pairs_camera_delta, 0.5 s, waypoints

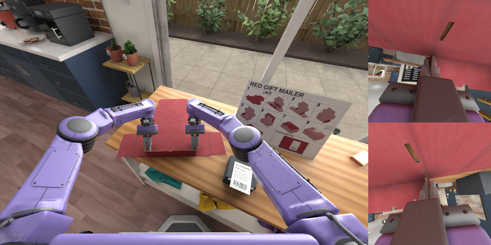R 56 131 688, 2 100 -1, 100 -2 2, 6. L -184 135 685, 1 100 -1, 100 -1 1, 6. Base. Head 0 50. Camera 647, 0 -64 -77

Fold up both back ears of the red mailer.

R: position x=+0 y=+1 z=+0 grip=+24 | L: position x=+1 y=+0 z=+0 rotation rx=+0.0 ry=-0.1 rz=+0.0 grip=+24 | base forward=+0 left=+0 turn_left=+0.0 | head pan=+0.2 tilt=-0.1
